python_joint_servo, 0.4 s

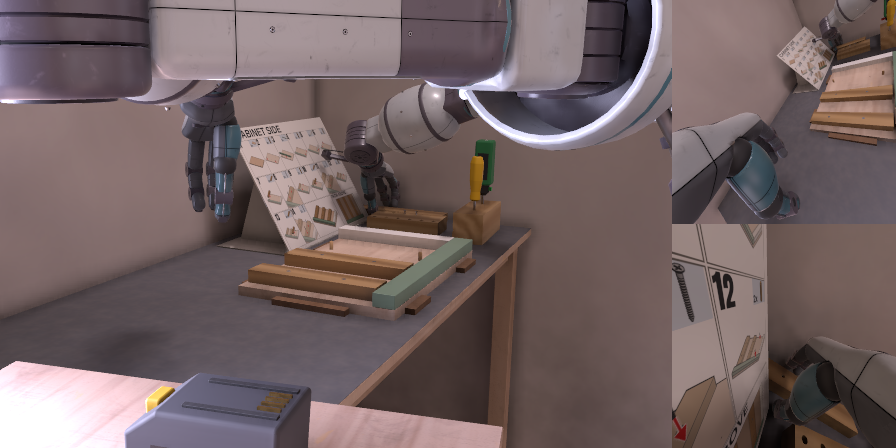R joints 106 34 -113 46 53 -70 103, 946 -559 876, 6 -19 -98, 28 -94 19, 67, tips 24 43 154, 30 129 154, 5 130 154. L joints 113 83 -91 138 68 -58 37, 531 278 1064, 0 0 -100, -91 40 0, 60, tips 21 -18 154, 29 -98 155, 6 -98 154. Torso joints 485. Base. Camera -310 905 1259, 68 -70 -21, -72 -69 0
right.servo_j([1.852, 0.594, -1.972, 0.802, 0.933, -1.226, 1.801])
right.gripper.move(0.067)
right.move_thumb(0.024, 0.043, 0.154)
right.move_index(0.030, 0.129, 0.154)
right.move_middle(0.005, 0.130, 0.154)
left.servo_j([1.974, 1.457, -1.596, 2.407, 1.194, -1.018, 0.642])
left.gripper.move(0.060)
left.move_thumb(0.021, -0.018, 0.154)
left.move_index(0.029, -0.098, 0.155)
left.move_middle(0.006, -0.098, 0.154)
torso.move(0.485)
base.move(0.000, 0.000, 0.000)

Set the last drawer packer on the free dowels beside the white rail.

right.servo_j([1.848, 0.597, -1.957, 0.799, 0.952, -1.223, 1.787])
right.gripper.move(0.066)
right.move_thumb(0.025, 0.044, 0.153)
right.move_index(0.030, 0.130, 0.154)
right.move_middle(0.006, 0.131, 0.155)
left.gripper.move(0.059)
left.move_thumb(0.022, -0.018, 0.154)
